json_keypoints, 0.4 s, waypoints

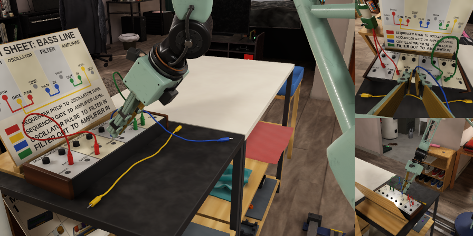R 598 603 923, 4 64 -77, 100 -6 0, 10. Camera -61 94 1298, 82 42 -40, 45 -90 -2
{"arm": {"points": [593.1, 526.2, 1015.4, 582.6, 604.1, 923.5, 613.0, 602.2, 923.4]}}

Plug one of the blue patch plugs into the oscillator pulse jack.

{"arm": {"points": [593.3, 526.9, 1011.5, 588.3, 604.1, 919.2, 608.2, 602.7, 919.1]}}
